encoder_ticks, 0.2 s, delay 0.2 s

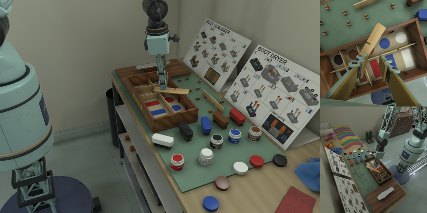R joints 4 40 128 2 5 21, 661 -48 933, 12 -1 -99, -47 -88 -5, 36. Torso joints 222. Base. Camera 229 -1028 1525, 32 76 -56, 92 -39 0
2099,2502,3506,2075,2105,2289,36,222,0,0,2048

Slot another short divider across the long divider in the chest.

2086,2513,3552,1994,1954,2545,44,222,0,0,2048
